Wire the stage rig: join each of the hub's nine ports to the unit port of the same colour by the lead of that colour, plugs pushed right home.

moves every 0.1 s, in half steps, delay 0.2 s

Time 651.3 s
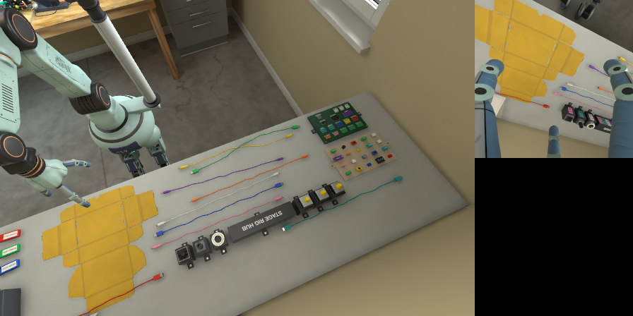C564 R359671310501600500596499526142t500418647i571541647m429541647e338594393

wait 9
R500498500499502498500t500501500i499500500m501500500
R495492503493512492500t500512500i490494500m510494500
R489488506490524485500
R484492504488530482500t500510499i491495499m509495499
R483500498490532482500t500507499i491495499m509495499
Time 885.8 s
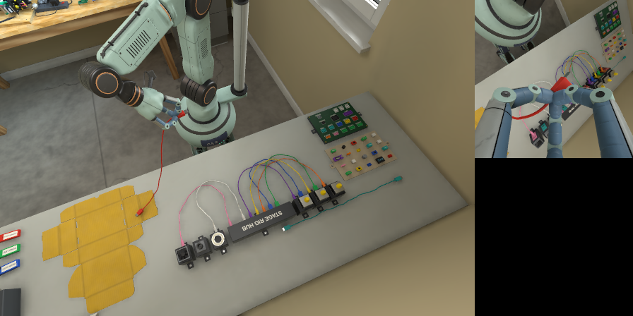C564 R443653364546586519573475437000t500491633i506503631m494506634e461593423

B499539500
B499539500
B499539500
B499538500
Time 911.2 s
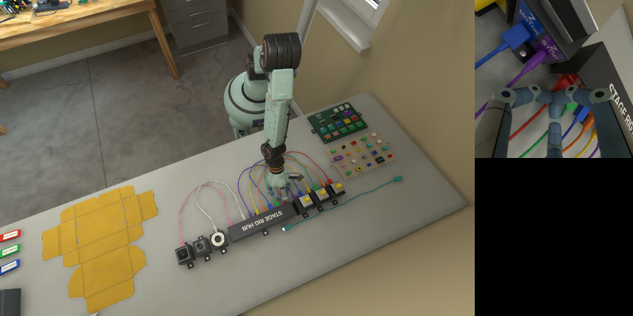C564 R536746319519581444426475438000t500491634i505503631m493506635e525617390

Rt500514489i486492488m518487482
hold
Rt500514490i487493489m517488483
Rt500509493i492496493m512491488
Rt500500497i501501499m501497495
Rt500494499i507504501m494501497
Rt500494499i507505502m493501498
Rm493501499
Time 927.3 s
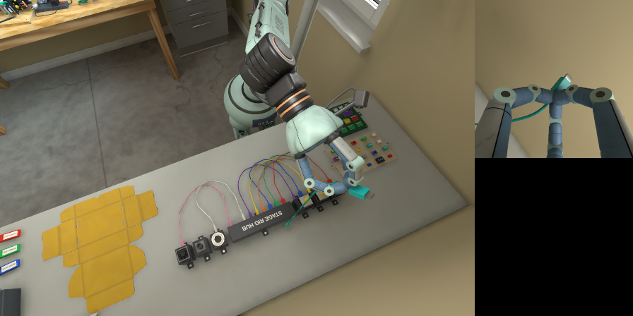C564 R542593280554535423438454436000t500491633i506503631m494507634e516603409

hold
hold
hold
hold
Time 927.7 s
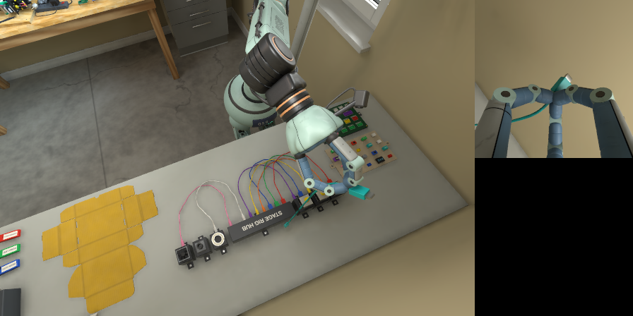C564 R542593280554535423438454436000t500491633i506503631m494507634e516603409

hold
hold
hold
hold
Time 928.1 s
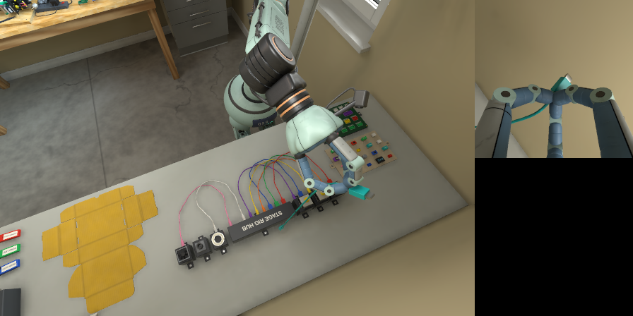C564 R542593280554535423438454436000t500491633i506503631m494507634e516603409

hold
hold
hold
hold
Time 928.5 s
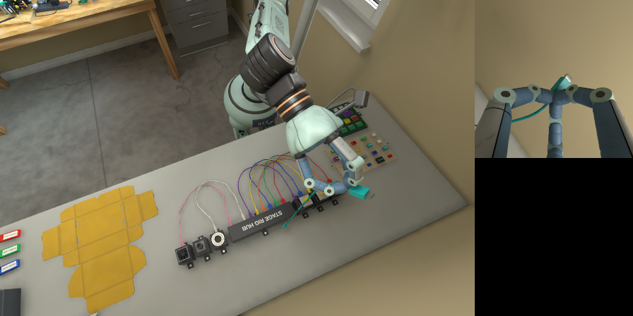C564 R542593280554535423438454436000t500491633i506503631m494507634e516603409

hold
hold
hold
hold
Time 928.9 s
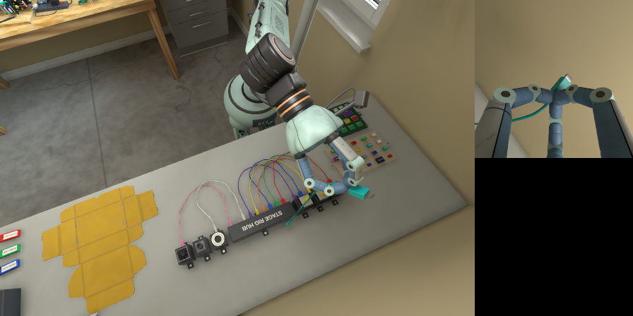C564 R542593280554535423438454436000t500491633i506503631m494507634e516603409

hold
hold
hold
hold
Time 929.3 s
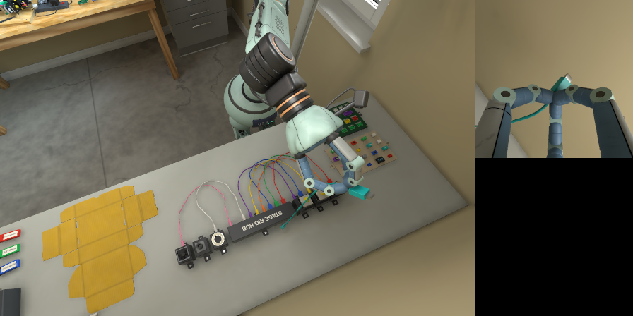C564 R542593280554535423438454436000t500491633i506503631m494507634e516603409

hold
hold
hold
hold
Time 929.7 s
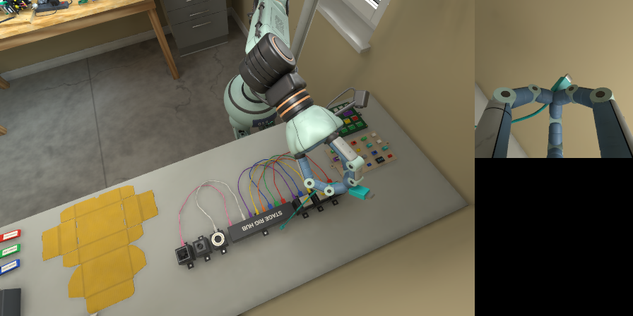C564 R542593280554535423438454436000t500491633i506503631m494507634e516603409

hold
hold
hold
hold
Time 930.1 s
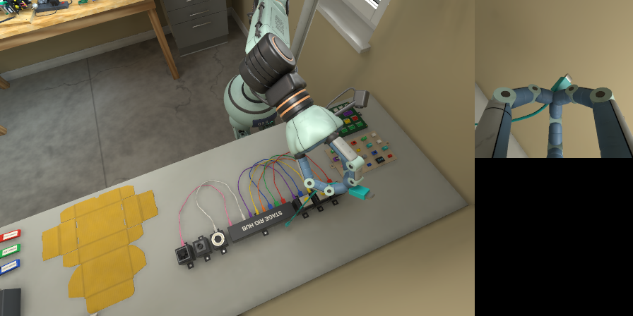C564 R542593280554535423438454436000t500491633i506503631m494507634e516603409

hold
hold
hold
hold
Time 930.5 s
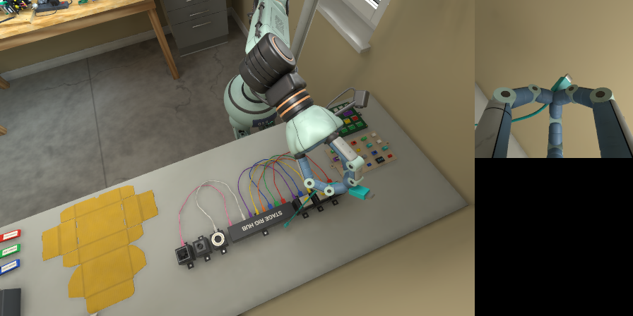C564 R542593280554535423438454436000t500491633i506503631m494507634e516603409

hold
R492500514500506500500
R481498528500514500500
R471496543501520502500t500514490i485492488m518487482
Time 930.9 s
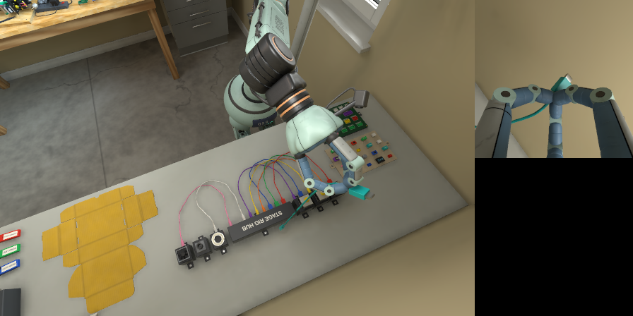C564 R541593281553535423438454437000t500491633i506503631m494507634e516603409

R462496551501524502500i486492489m517487483
R458496557503530501500t500515488i484491486m519486480
R458496562504534503500t500517487i482490484m521485478
R462498564504534503500t500518485i480489481m522484475
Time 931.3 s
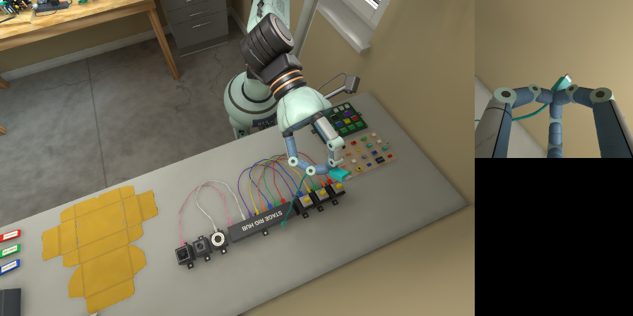C564 R534593290540535415429454447000t500492633i506503631m494507635e518597423

R462500564505536502500
R466500562505536502500
R471500559505534502500
R476502556505534502500
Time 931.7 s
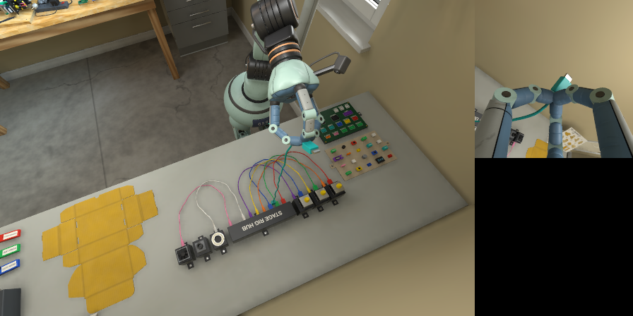C564 R525593303516538409418455466000t500492633i506503631m494507635e521593442

R478504555504536500500
R478504555504536500500
R478504555504536500500
R480504554506536499500
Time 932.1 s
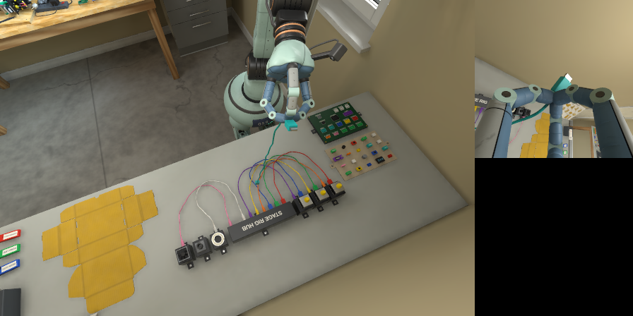C564 R519593316493541409412455487000t500492633i506503631m494507635e522592455

R480506554506534499500
R481508556506536499500
R481506556504536500500
R481506556504536498500
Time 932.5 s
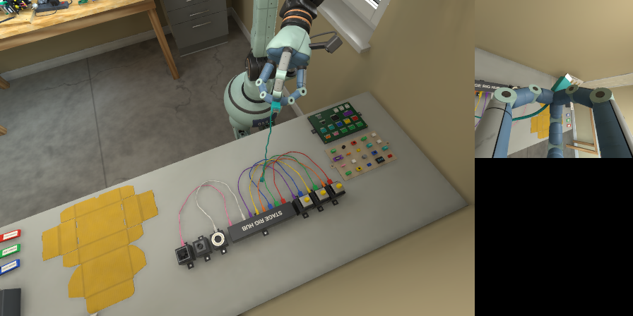C564 R514595328470544415411456508000t500492633i506503631m494507635e519592463

R481508556505536497500
R482510555505536497500
R481512554505536497500
R480516554506534494500
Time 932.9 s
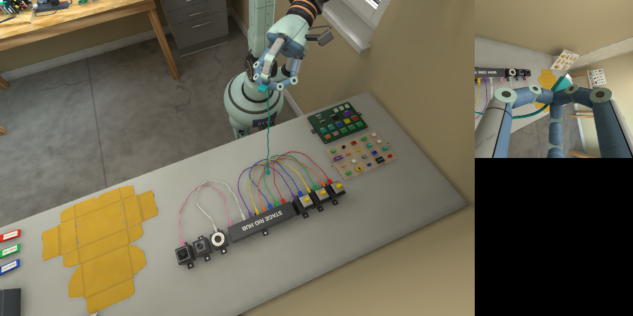C564 R509596341450547427415457531000t500492633i506503631m494507635e514593466

R479518557506534494500
R477522563506536494500
R473528567506536494500
R469534567506536494500
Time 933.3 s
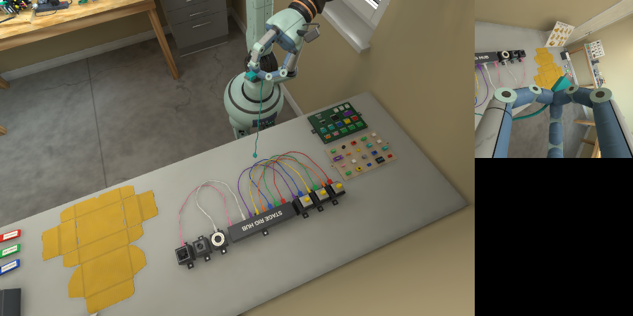C564 R504600354435551444424458550000t500492633i506503631m494507635e511593466

R463540566506534494500
R456546556505526493500
R445552546505518493500
R437554526505510493500
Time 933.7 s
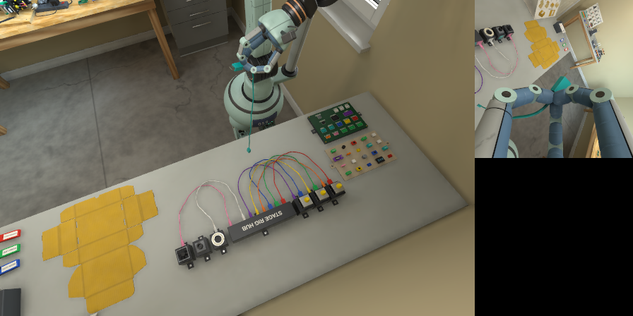C564 R496608369425555463437459566000t500492633i506503631m494507635e509593469

R432554505504504491500
R431552486502500492500
R431550474503500494500
R432548467503500494500
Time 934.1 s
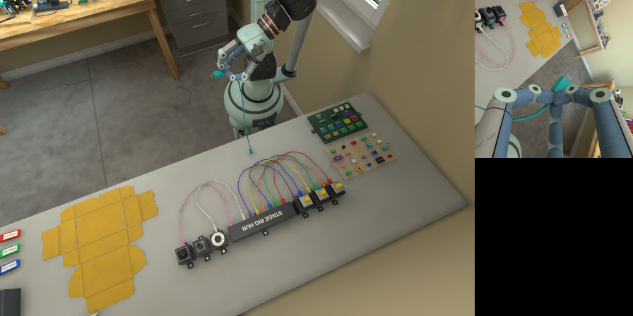C564 R482619373427561469439461569000t500492633i506503631m494507635e515595477

R432548464503498494500
R432552464503498494500
R432552464502496495500
R432554467502494495500
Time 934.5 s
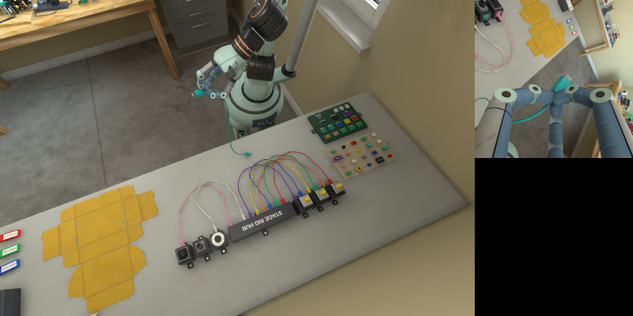C564 R467630367430565471437462568000t500492633i506503631m494507635e526594472

R434556470503494496500
R437558473503492496500
R440560474502490495500
R440562474502490495500
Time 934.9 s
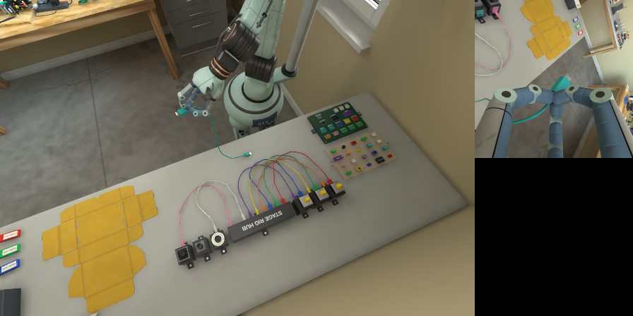C564 R453642360433568470434464565000t500492633i506503631m494507635e528593460

R440564474503488496500
R444568473503488496500
R446570473502486495500
R448570472502482495500
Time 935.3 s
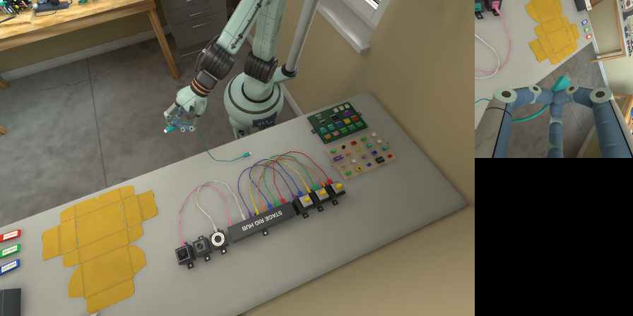C564 R439656354438571466427465559000t500492633i506503631m494507635e525592448

R451570472503478496500
R456572469503474496500
R459572468504470495500
R462570468504468495500
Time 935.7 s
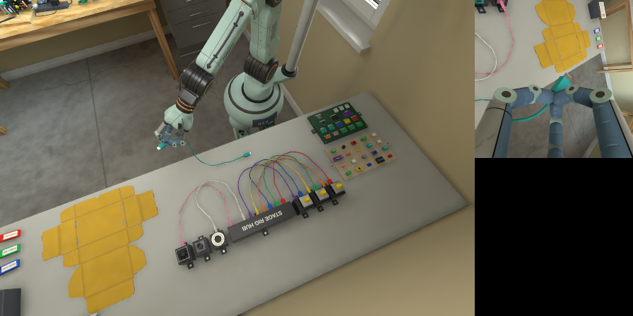C564 R429672348446574460418467548000t500492633i506503631m494507635e517594436

R467568468504466498500
R473566467504464498500
R478566464504464498500
R483566461504464498500
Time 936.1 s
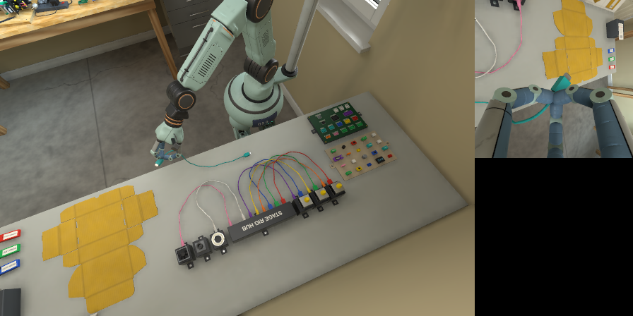C564 R421687340459577451409468526000t500492633i506503631m494507635e504597425

R489568458504464498500
R495570457502464499500
R500570454502464499500
R508568452502464499500
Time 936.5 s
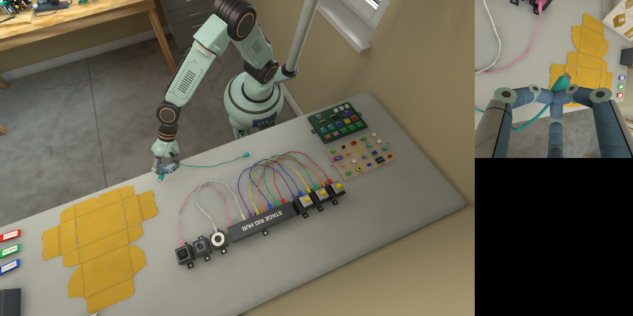C564 R418702331475579444405470500000t500492633i506503631m494507635e491604415

R514564451502466499500
R520562450502466499500
R524560448502466499500t500517487i482490483m521484477
R529560445502466499500t500513490i485492488m517486482
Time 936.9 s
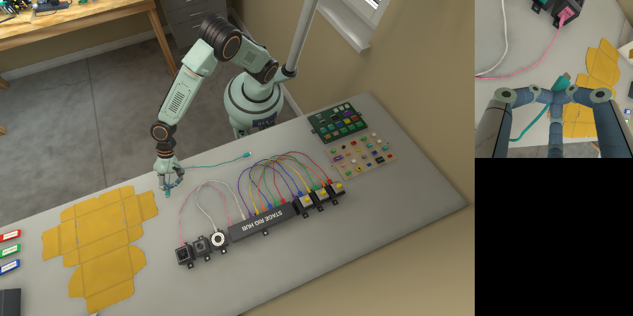C564 R421717321491580441408470474000t500492633i506503631m494507635e481614405

R533558443502468499500t500514489i484491487m518486481
R538554440500474500500t500513490i485492488m517486482
R542550438500478500500
R546546438498480501500t500514489i484491486m518486481
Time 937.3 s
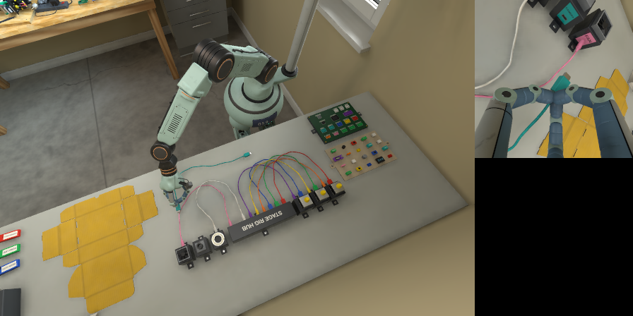C564 R428730309506581442417471452000t500492633i506503631m494507635e475626395

R546542438497482499500i485492487m517486481
R543538442497486499500t500515488i483491485m519485479
R538532449499490498500t500514490i485492488m517486482
R532524459504498495500
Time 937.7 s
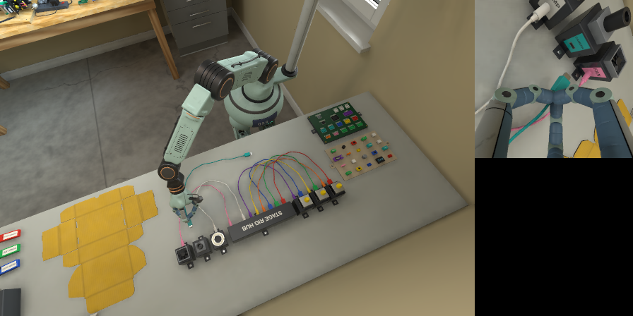C564 R438740295514581443425471441000t500492633i506503631m494507635e474637386

R526516468508506493500
R514508481i485492487
R503504494501502497500
hold
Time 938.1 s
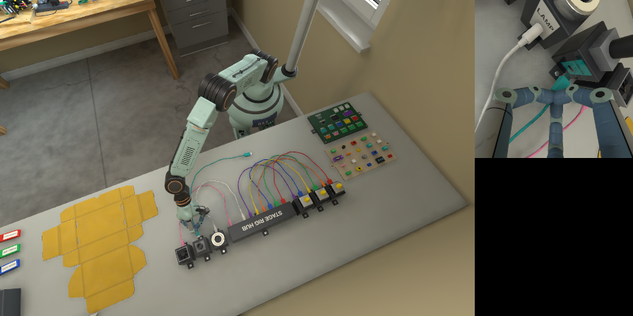C564 R445745287517582446424476440000t500492634i506503632m494508635e476645380

hold
hold
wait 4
R505502497496508500500
R511506494493514499500
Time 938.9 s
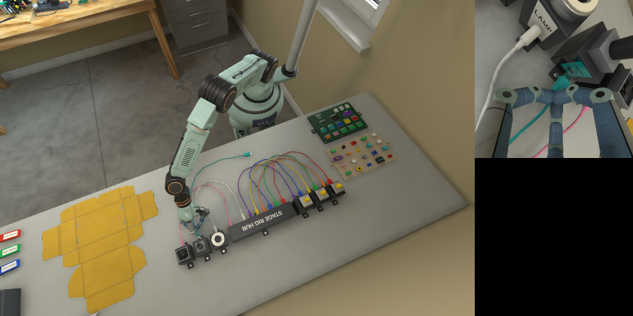C564 R445745286518582446424476440000t500492634i506503632m494508635e476645379

R509504495495510498500
R503502496
R502502495
R503502494
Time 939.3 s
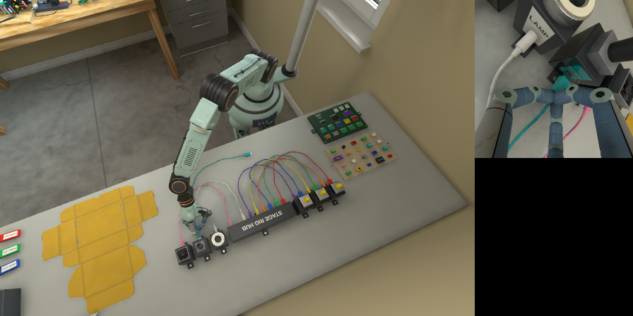C564 R446746285514580441420475446000t500492634i506503632m494508635e477644379

R504500491
R505498488t500515488i483490485m519485479
Rt500517486i481489482m521484476
R505500488t500518485i480488480m523483474
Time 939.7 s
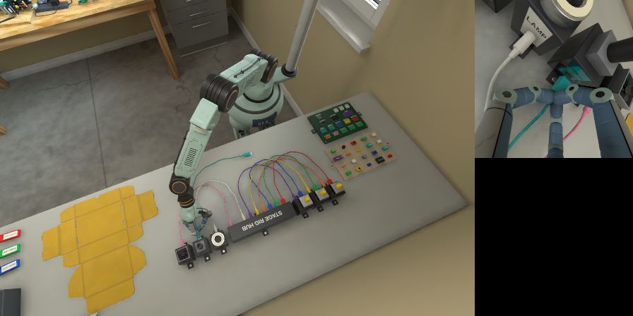C564 R446746285514580442419475446000t500492634i506503632m494508635e478645379

hold
hold
hold
hold
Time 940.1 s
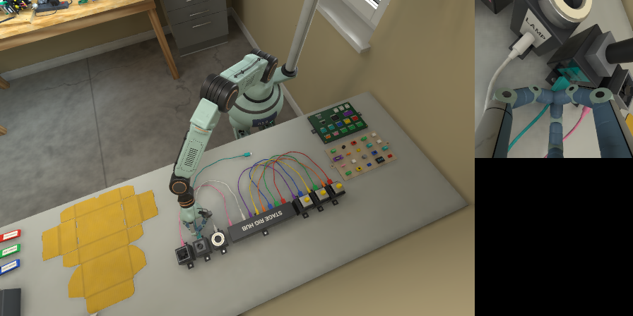C564 R446746285514580442419475446000t500492633i506503631m494508635e478645379

R501500502
R497498511
R497500511
R498498505t500515488i483490485m519484479
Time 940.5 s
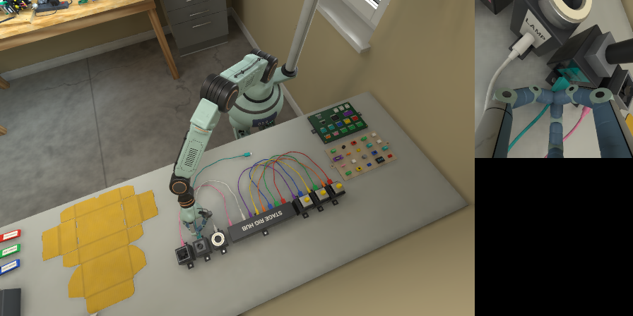C564 R446746285514580441419475446000t500492633i506503632m494508636e478644379

R501496502t500514490i485491487m517485481
R503496501
R504496498
R503498494
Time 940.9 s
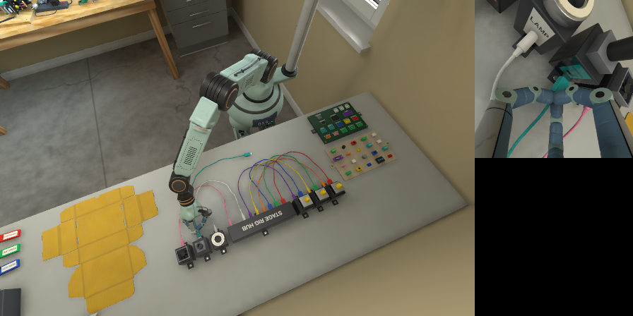C564 R446745286514580441420475446000t500492633i506503632m494508636e478643379

R504498491
R504500491
R504500491
R504500491t500515489i484491486m519485480
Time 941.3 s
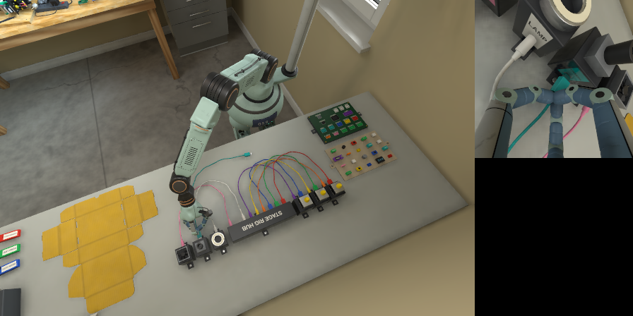C564 R447745285514580441420475446000t500492633i506503632m494508636e478643379

Rt500516487i482490483m520484477
Rt500518485i480489481m522483474
Ri480488480m523482473
hold
R505500493
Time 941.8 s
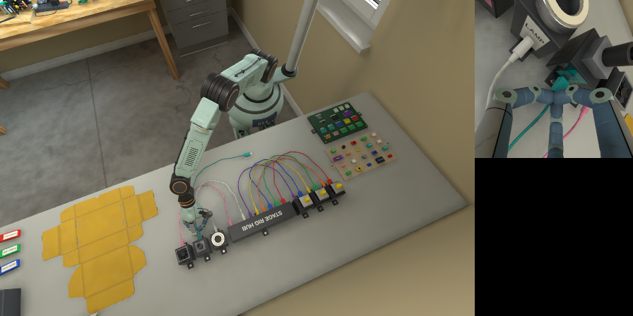C564 R447745284514580442420475446000t500492633i506503632m494508636e478644379

R506500490
R507500487
R507502485
R509502484
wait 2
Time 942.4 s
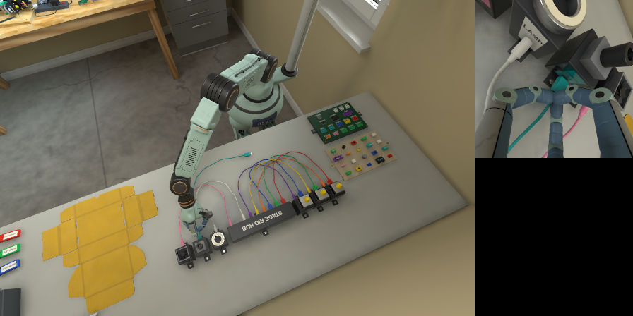C564 R447744284514580442419475446000t500492633i506503632m494508636e478644379

R508504486
R509504484
R512504480
R512504480
R509498484498500501500
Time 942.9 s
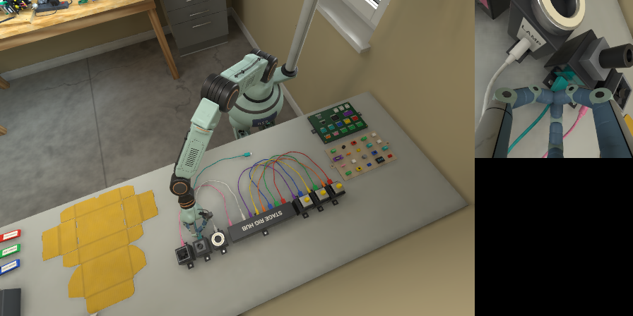C564 R447744283514580442419475446000t500492633i506503632m494508636e478644378

hold
hold
R505498493
R504498498
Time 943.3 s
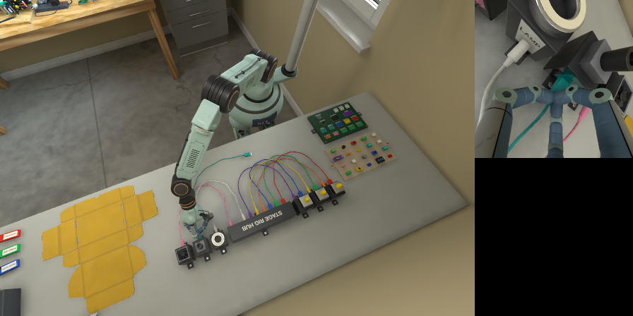C564 R448745283514580442419475447000t500492633i505503632m494508636e479645378

R503498501
R502498504
hold
hold
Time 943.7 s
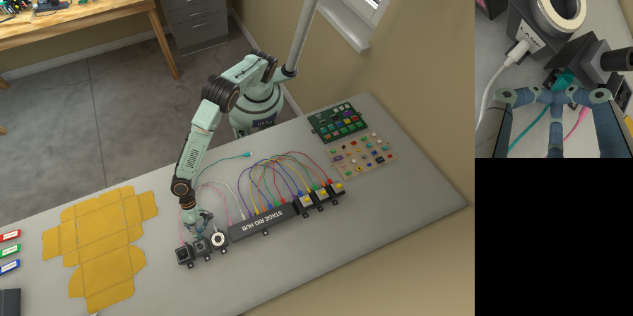C564 R448745283514580441419474447000t500492633i505503632m494508636e479644378

Rm524483473
Rt500513489i486491486m518486480
R501498502t500502495i497498495m505494490
Rt500494499i506503500m495499496
Rt500493500i508504501m493500497
Rt500494501i507504502m493500498
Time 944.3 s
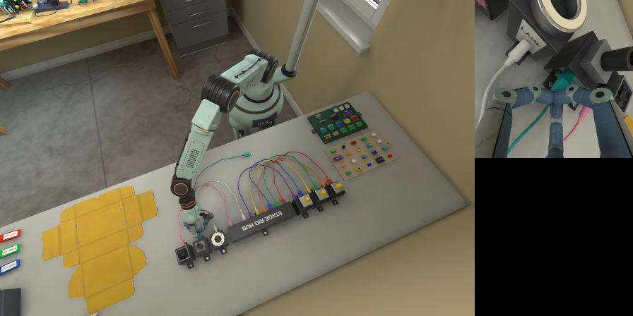C564 R447745283514580441419474446001t500492632i506503631m494508635e479644378

Rm496499499
Rm499499500
hold
hold
Rm500500501
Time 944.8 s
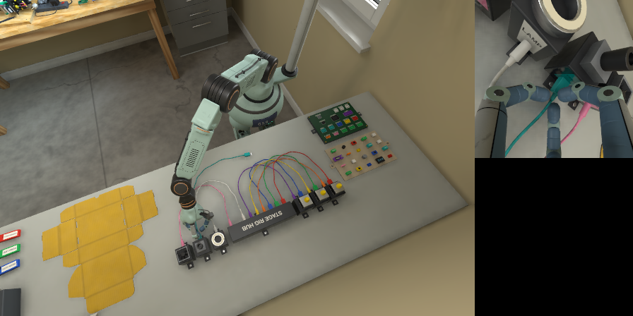C564 R448745283514580441420474446014t500485633i513507632m487507632e479644378

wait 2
R503482521500494500500t500494500i505503500m495504500
R506464545500488500500m494504500
R511464558500478500500t500496500
R517474564501468502500m498501500
R519482565503464501500
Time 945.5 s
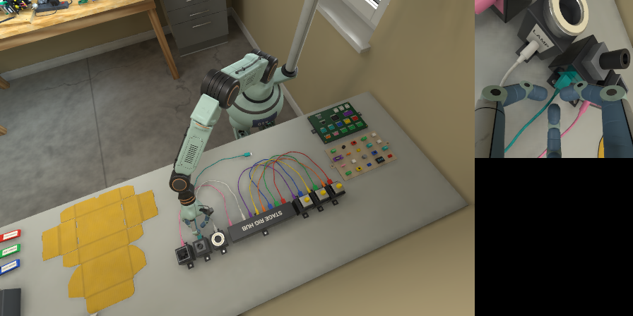C564 R448741288516580442422474443022t500480633i516509632m484510633e479639381

R520486566502464499500m501499500
R523490567500462500500
R523492567500462500500
R525494566502462499500
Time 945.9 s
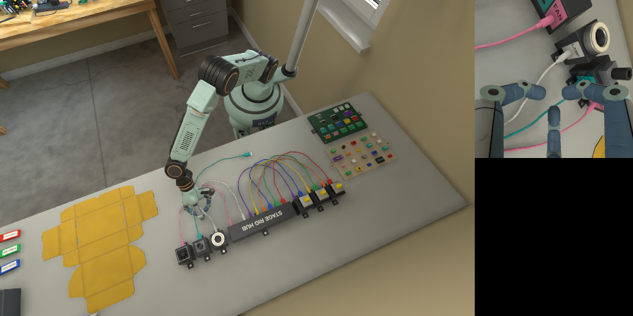C564 R453737302529580447439474426026t500479633i518510632m482511633e478632387

R525494566503462501500
R525496566501462502500
R528498567500462500500
R527500565500462500500
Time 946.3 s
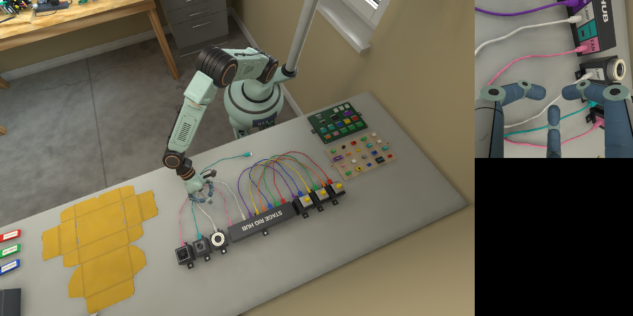C564 R458735317542580457462473412025t500479633i518510632m482510633e477628391

R527502565502462499500
R528502564502462499500
R529502566500462500500
R528502564501464502500
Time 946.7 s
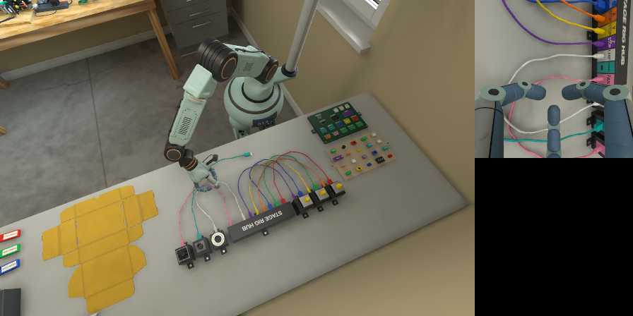C564 R464735331551580470488472405025t500479633i518510632m483510633e477625394

R528504564501464502500
R530504563500462500500
R530506563500462500500
R532508562500464500500
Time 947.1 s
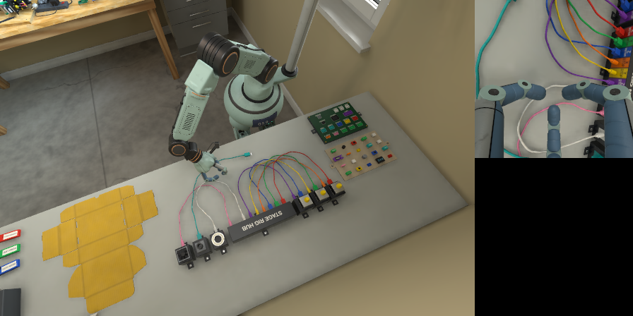C564 R471735346557581484514472405025t500479633i518510632m483510633e479621397

R531508561500464500500
R533512560500462500500
R534516559500464500500
R534520550500466500500
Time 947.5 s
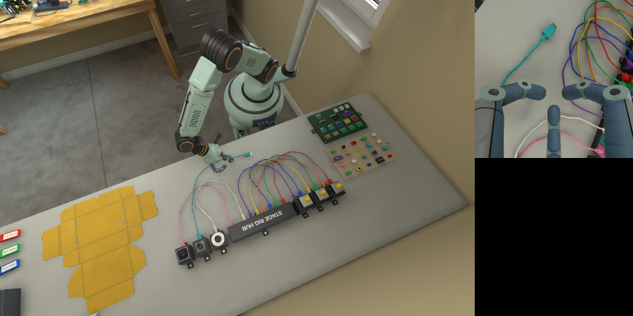C564 R478737361559581500540471413025t500479633i518510632m483510633e481619398

R531520540500470500500
R519514522502482499500
R506504506
hold
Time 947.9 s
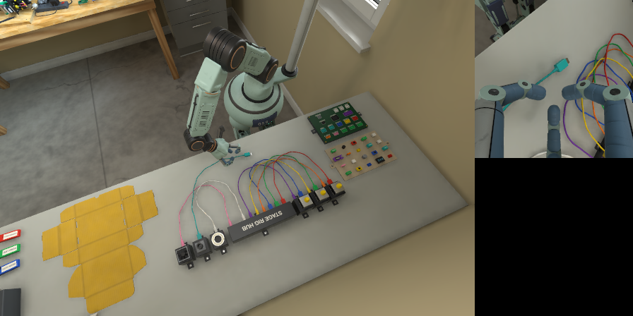C564 R485741372557581514560470426025t500479633i518510632m483510633e484618397

R500500500
R504504500
R522516506500506500500
R539528513498510501500
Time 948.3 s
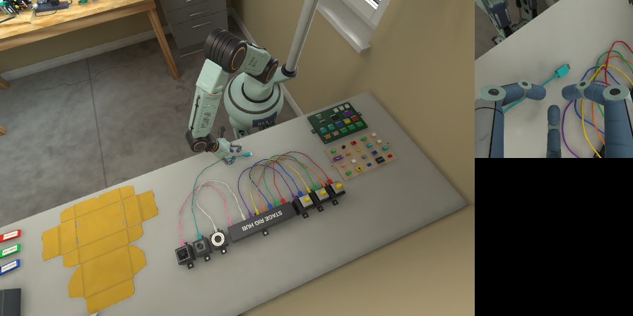C564 R486742373557581516562471427025t500479633i518510632m483510633e485619396

R542536514499512503500
R535536510501512502500
R524534507500508500500
R516530505
